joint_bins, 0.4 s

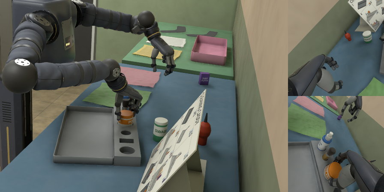R joints 59 76 -72 130 76 -48 2, 411 -212 73, 0 0 -100, 61 79 0, 48, tips 15 14 125, 24 77 125, 6 78 125, -11 43 56, -22 42 51. L joints 76 35 -69 118 56 -84 52, 506 54 172, 0 0 -100, -91 42 0, 41, tips 15 -18 124, 23 -75 125, 7 -75 126, -10 -40 66, -21 -39 60. Torso joints 660. Base. Camera 594 -1490 669, -9 92 -37, 99 13 9

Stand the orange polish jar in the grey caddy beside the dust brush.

125 127 126 126 123 131 128 89 128 120 129 129 131 129 128 131 129 128 128 128 128 128 128 128 128 128 128 128 128 128 108 128 128 128 128 128 128 128 128 128 128 128 128 128 128 128 128 128 128 128
